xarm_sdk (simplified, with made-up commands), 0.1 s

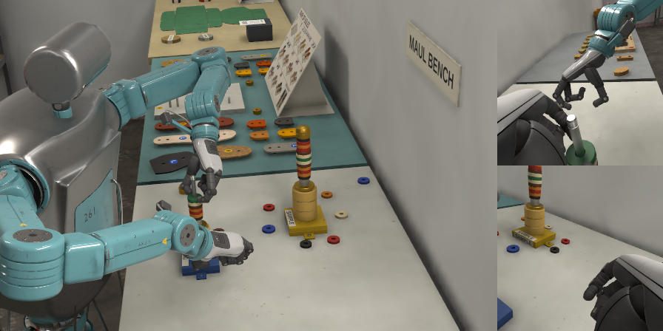R 467 -93 93, -25 43 -87, 87 49 0, 31, tips 16 15 108, 16 79 108, 6 43 74. L 375 35 164, -31 -40 -86, -77 63 -1, 18, tips 17 -23 107, 17 -68 109, 7 -45 64. Base. Camera 844 -1277 902, -23 87 -43, 97 23 -5
right.set_servo_cartesian([466.6, -93.1, 92.5, -179.7, -30.1, 119.3])
right.set_gripper_position(276)
right.move_thumb(16.1, 14.8, 108.2)
right.move_index(16.1, 78.7, 108.3)
right.move_middle(6.2, 43.3, 74.0)
left.set_servo_cartesian([375.5, 34.6, 163.9, -179.1, -30.5, -129.8])
left.set_gripper_position(160)
left.move_thumb(16.9, -23.5, 106.7)
left.move_index(17.2, -68.1, 108.7)
left.move_middle(6.7, -44.9, 63.9)
base.move(0.0, 0.0, 0.0)

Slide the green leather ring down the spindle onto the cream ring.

right.set_servo_cartesian([466.6, -93.0, 92.5, -179.7, -30.1, 119.3])
right.move_thumb(15.4, 14.6, 107.7)
right.move_index(15.9, 79.3, 108.3)
right.move_middle(6.2, 43.3, 74.1)
left.set_servo_cartesian([389.1, 51.9, 164.9, -179.1, -30.4, -129.8])
left.set_gripper_position(189)
left.move_thumb(16.9, -21.3, 106.5)
left.move_index(17.2, -71.1, 108.7)
left.move_middle(6.7, -44.8, 64.0)
